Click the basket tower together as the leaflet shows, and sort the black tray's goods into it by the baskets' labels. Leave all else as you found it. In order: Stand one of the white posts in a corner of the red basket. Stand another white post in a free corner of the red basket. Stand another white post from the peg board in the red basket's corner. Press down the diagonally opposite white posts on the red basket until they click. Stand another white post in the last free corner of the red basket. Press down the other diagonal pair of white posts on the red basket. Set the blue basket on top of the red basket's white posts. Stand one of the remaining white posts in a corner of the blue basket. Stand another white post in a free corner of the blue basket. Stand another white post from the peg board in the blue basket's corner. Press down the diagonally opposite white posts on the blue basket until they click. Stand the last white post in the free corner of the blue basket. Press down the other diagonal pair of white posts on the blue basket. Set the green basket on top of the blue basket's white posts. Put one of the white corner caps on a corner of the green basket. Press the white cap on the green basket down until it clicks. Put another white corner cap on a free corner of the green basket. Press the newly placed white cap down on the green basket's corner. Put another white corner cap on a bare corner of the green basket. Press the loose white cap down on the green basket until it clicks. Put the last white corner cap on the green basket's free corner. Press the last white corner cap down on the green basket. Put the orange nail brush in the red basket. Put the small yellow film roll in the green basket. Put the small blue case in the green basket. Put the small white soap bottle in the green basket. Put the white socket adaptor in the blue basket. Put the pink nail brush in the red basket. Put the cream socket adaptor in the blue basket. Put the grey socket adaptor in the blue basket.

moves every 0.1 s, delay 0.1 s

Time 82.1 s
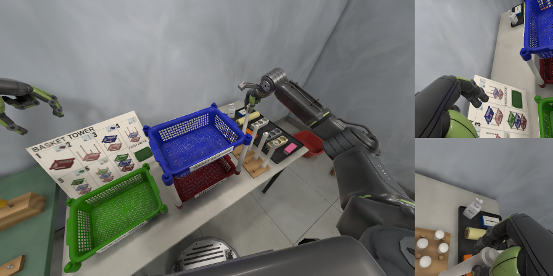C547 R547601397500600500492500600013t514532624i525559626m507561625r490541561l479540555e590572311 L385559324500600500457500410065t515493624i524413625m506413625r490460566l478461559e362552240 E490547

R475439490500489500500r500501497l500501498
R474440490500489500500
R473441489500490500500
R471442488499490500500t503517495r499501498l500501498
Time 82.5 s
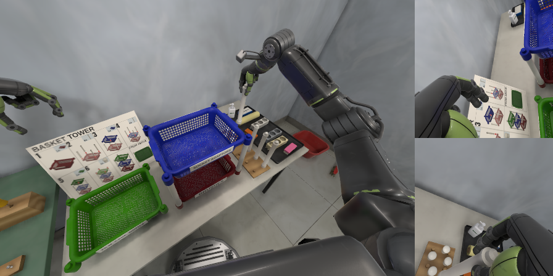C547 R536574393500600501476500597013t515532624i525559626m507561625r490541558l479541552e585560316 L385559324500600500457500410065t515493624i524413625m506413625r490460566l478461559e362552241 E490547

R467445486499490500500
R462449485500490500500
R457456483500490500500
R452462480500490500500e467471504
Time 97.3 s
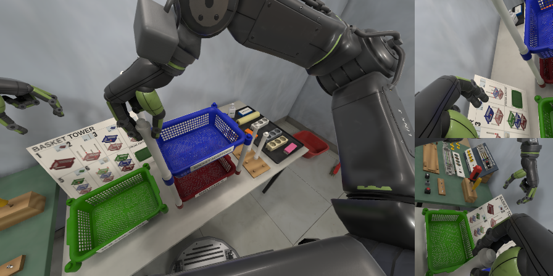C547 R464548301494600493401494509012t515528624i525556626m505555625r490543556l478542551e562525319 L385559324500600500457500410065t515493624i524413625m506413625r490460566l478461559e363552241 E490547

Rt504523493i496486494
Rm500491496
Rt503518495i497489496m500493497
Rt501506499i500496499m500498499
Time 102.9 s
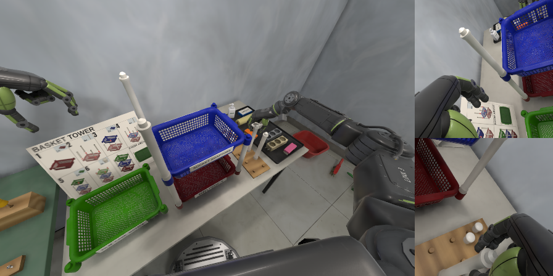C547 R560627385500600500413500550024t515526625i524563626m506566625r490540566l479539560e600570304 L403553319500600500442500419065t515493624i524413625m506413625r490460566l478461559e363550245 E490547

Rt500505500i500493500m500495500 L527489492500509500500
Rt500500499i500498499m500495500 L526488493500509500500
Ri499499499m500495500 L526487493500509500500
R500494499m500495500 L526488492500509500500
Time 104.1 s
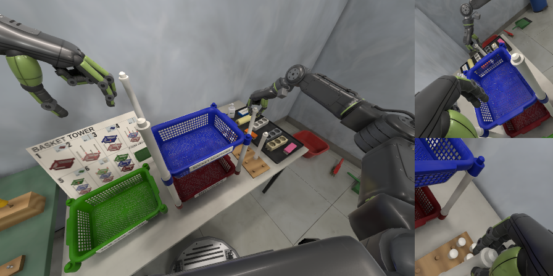C547 R550599387499600500418499558013t514530624i524558626m506557625r490540562l479540556e599558306 L438538310499600500414500449065t515493624i524413625m506413625r490460566l478461559e373541267 E490547

R462444507500507500500m500492496r500501497l500500498e474471518 L526491490500509500500
R464444506500507500500t502518494l500500498 L527492489500509500500
R465443505500507500500t503519494r500501498l500500498 L527493490500509500500
R466443504501507500500r500501498l500501498 L525494490500508500500
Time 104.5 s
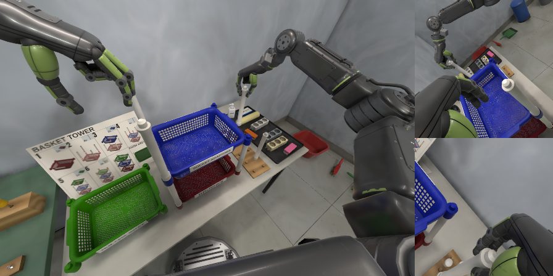C547 R534575391500600500425500566013t514529624i524557626m506557625r490541559l479540554e589546313 L450534306500600500408500461065t515493624i524413625m506413625r490460566l478461559e378538274 E490547

R466442504501507500500t503520494i497490496 L523495490500508499500
R465445503500507500500i497489496m499491496r500501499 L521498491500507499500
R464449502500507500500r499501499l500501499 L519500492500507500500
R466462501500506500500t503521493 L516503493500506500500
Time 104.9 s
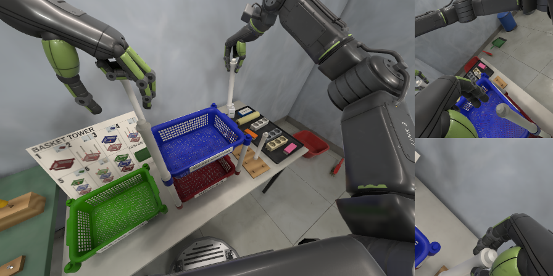C547 R519550394500600500433500574013t515530624i524558626m506557625r490541557l478541552e572533318 L460533302500600500404500473065t515493624i524413625m506413625r490460566l478461559e384535280 E490547

R468478501501505499500e461480500 L512507494500504500500
R477491501501504499500i498488496r500501499 L507507496500502500500
R490496500t502522492i498487495m500490495 L503503497
Rr500501500
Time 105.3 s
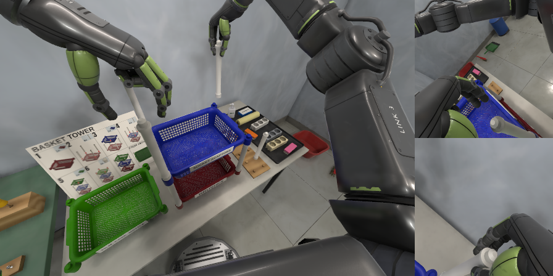C547 R505539395500600500439500579012t515530624i524558626m506557625r490542556l478542551e557523319 L466535300500600500402500479065t515493624i524413625m506413625r490460566l478461559e388535283 E490547

hold
L501499499
hold
hold
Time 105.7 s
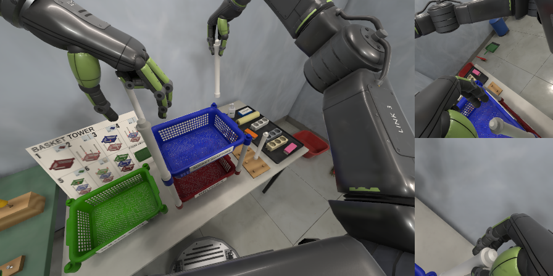C547 R505539395500600500439500579012t514530624i525557626m506557625r490543556l478542551e556523319 L466535300500600500402500479065t515493624i524413625m506413625r490460566l478461559e387536283 E490547

R500500498 L499500499
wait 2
L501499499
hold
R500500496500500501500t504522493
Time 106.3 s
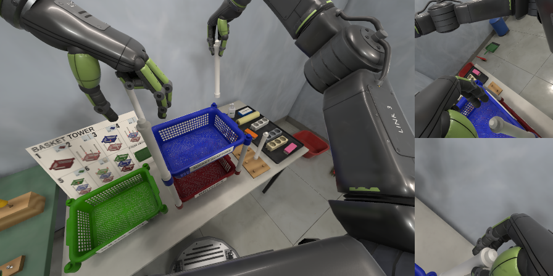C547 R505539395500600500439500579012t514530624i525557626m506557625r490543556l478542551e556523319 L466535300500600500402500479065t515493624i524413625m506413625r490460566l478461559e387536283 E490547

R498507490501500503500
R496514485501500504500
R498513489501500503500
R500507495
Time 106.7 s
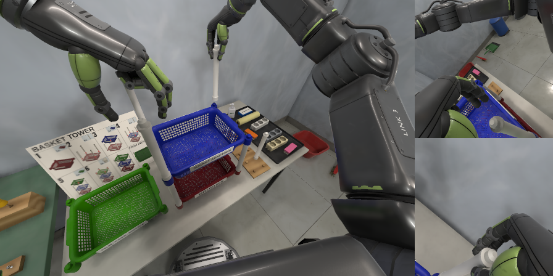C547 R504543392497600501439497579012t515530624i525557626m506557625r490543556l478542551e563527319 L466535300500600500402500479065t515493624i524413625m506413625r490460566l478461559e387536283 E490547

R500506498
R499507498
R499507499
R500507499
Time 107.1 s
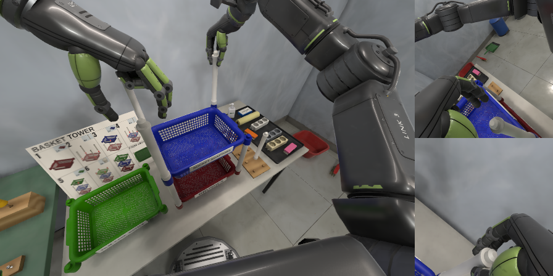C547 R503547391496600502439496579012t515530624i525557626m506557625r490543556l478542551e566529319 L466535300500600500402500479065t515493624i524413625m506413625r490460566l478461559e387536283 E490547

hold
R501500498
hold
hold
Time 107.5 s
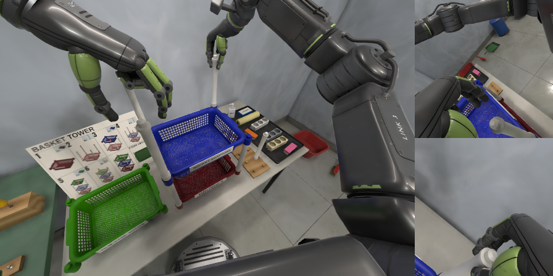C547 R503549391496600502439496579012t515530624i525557626m506557625r490543556l478542551e567531319 L466535300500600500402500479065t515493624i524413625m506413625r490460566l478461559e387536283 E490547

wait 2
Rt502512497i498494498m500495498 L500503498500500499500t500488500i500512500m500512500
R500500499t500499500i500499500m500499500 L500507498501500497500
R500500499501500500500t500498500i500502500m500502500 L500511499501500496500t500489500i499512500m500512500
R500501498t500496500i500504500m500504500 L500514499501500495500t500498500i499501500m500501500
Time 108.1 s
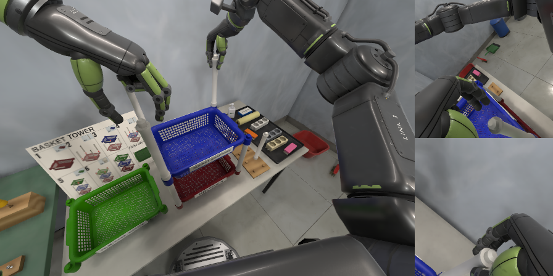C547 R503549391496600502439496579014t515529624i525558626m506557625r490543556l478542551e567531319 L466537300502600501402502479048t515485625i524422626m506422625r490460566l478461559e386538282 E490547

R501503498501500501500t500491499i501514499m500513499r500499502l500499501 L499516499501500494500t501491498i499505499m500504499r500500498l501500499e487517490
R501504499502500502500t500489500i499516499m500516500r500500504l501498504 L500518498502500493500t500500499i500502500m500501500r500501500l501500500e487520489
R501505499504500503500t500496500i499511500m500511500r500499503l500499503 L500519498502500493500t501492499i500507499m500506499r500500499l500500499e489522490
R501508498505500503500i499504500r500498506l501498505 L500518498501500494500t500503501i500499501m500499501r500500501l500500501
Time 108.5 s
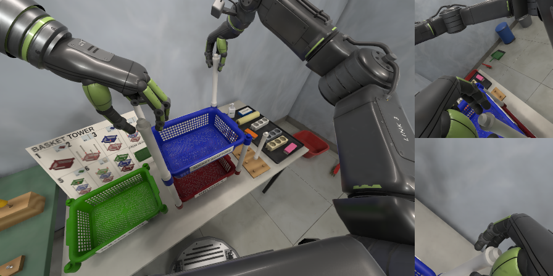C547 R503550391495600504439494579034t514520624i525569625m506569625r490542558l478541552e569532319 L466544300511599503403511479035t515477623i523428625m506427625r490460565l479461559e381545279 E490547

R501510499506500504500i499499500l500500503 L500517499501500494500t500493499i500502499m500503499r500500499l500500499
R501511499506500504500m500499500r500500503l500500503 L501516499501500494500t499503501i500497501m500498501r500500501l500500501
R501510499506500504500r500500502l500500502e514508496 L501514499501500496500i500499500m500499500
R501510498506500504500r500500502 L500513498501500498500
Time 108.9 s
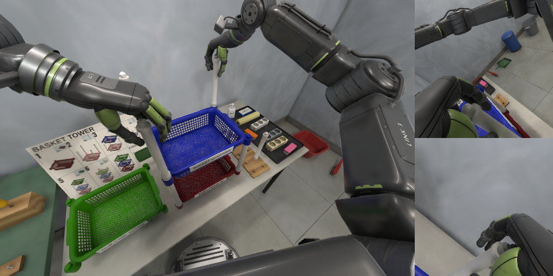C547 R503555392489599512440484578038t515520624i524573625m506573625r490541563l478540557e576537318 L466553300520598504404520480030t515475624i523430625m506429625r490460565l479461559e377555274 E490547

R501509498 L500511498t500502500
R501507499r500500502l501500501 L501508499
R501507500 L500507500
R501509500 L500506500
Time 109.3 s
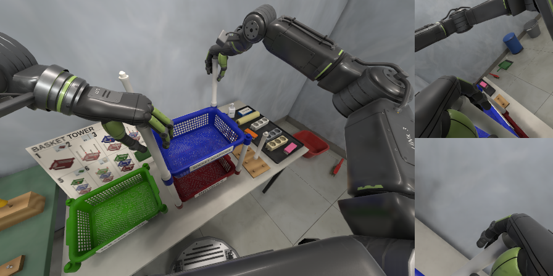C547 R503558392486597518440477577037t515520624i523572625m506572625r490540565l478540559e580539317 L467557301522597505405523480036t515479624i523428625m506427625r490460566l478461560e375558272 E490547

R501509500l500499501 L500506500
hold
hold
R501515502 L500509502
